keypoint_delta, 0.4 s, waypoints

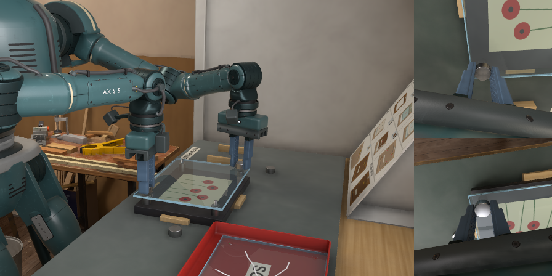R -116 359 869, -1 100 1, 21 0 98, 24. L 89 360 1022, 0 100 1, -83 0 56, 24. Base. Camera 431, 1 28 96, 100 -2 0

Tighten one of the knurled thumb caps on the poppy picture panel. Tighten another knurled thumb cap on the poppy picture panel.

R500500500491500535509500465 L501500500536500496464500505 B500500500
